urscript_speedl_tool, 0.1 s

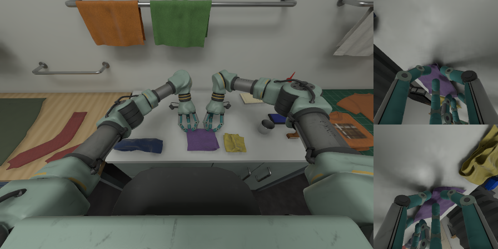R 127 527 387, -12 88 -46, 1 -47 -88, 23, tips 0 -19 147, 17 9 147, -17 10 146. L 13 526 386, 14 87 -47, -1 47 88, 23, tips 0 19 147, 16 -9 147, -17 -10 146. Base. Head 0 52. Camera 973, 0 79 62, 100 0 0

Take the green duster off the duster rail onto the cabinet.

speedl(in_tool([0.003, -0.024, -0.030, 0.00, 0.00, 0.00]), a=5) # right
rq_move(214) # right
set_thumb([0.000, 0.000, 0.000]) # right
set_index([0.000, 0.000, 0.000]) # right
set_middle([0.000, 0.000, 0.000]) # right
speedl(in_tool([0.007, 0.015, -0.028, 0.00, 0.00, 0.00]), a=5) # left
rq_move(215) # left
set_thumb([0.000, 0.000, 0.000]) # left
set_index([0.000, 0.000, 0.000]) # left
set_middle([0.000, 0.000, 0.000]) # left
set_base([0.000, 0.000, 0.00])
set_head([0.00, 0.00])
